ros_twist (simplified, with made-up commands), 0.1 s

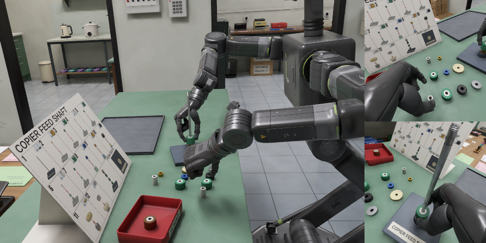R 453 125 70, -17 39 -91, 92 40 0, 15, tips 16 26 124, 15 67 125, 6 45 63, -10 43 56, -22 42 51. L 402 395 85, -5 -42 -91, -99 13 0, 26, tips 15 -18 124, 15 -76 125, 6 -43 74, -10 -41 66, -21 -39 59. Base. Camera 364 1199 540, 10 -93 -35, -99 -8 -6

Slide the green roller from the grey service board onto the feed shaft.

right_twist: {linear: {x: 0.000, y: 0.001, z: -0.012}, angular: {x: 0.00, y: 0.00, z: 0.00}}
right_gripper: {position: 0.000}
right_thumb: {thumb_x: 0.000, thumb_y: -0.070, thumb_z: 0.010}
right_index: {index_x: -0.010, index_y: 0.060, index_z: 0.010}
right_middle: {middle_x: 0.000, middle_y: 0.000, middle_z: 0.000}
right_ring: {ring_x: 0.000, ring_y: 0.000, ring_z: 0.000}
right_little: {little_x: 0.000, little_y: 0.000, little_z: 0.000}
left_twist: {linear: {x: 0.000, y: 0.000, z: 0.000}, angular: {x: 0.00, y: 0.00, z: 0.00}}
left_gripper: {position: 0.026}
left_thumb: {thumb_x: 0.000, thumb_y: 0.000, thumb_z: 0.000}
left_index: {index_x: 0.000, index_y: 0.000, index_z: 0.000}
left_middle: {middle_x: 0.000, middle_y: 0.000, middle_z: 0.000}
left_ring: {ring_x: 0.000, ring_y: 0.000, ring_z: 0.000}
left_little: {little_x: 0.000, little_y: 0.000, little_z: 0.000}
cmd_vel: {linear: {x: 0.000, y: 0.000}, angular: {z: 0.00}}
